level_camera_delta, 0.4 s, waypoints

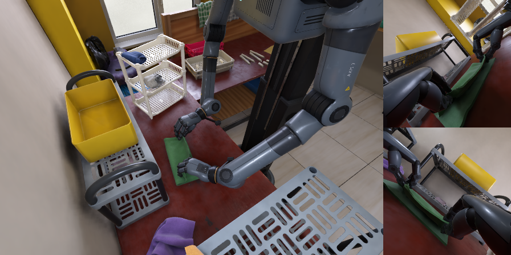R -77 715 571, -53 77 -35, -64 -64 -43, 0, tips 16 36 125, 24 51 125, 6 50 126, -13 48 121. L -47 713 387, -54 82 21, 77 57 -29, 1, tips 17 -42 122, 25 -59 125, 6 -59 125, -13 -53 121. Base. Camera 743, -2 75 66, 100 3 0

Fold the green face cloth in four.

R497496498501500499520t501488499i502518500m500518499r498520500 L496495502500500500521t500517502i501490500m500490500r499486500 B500500501
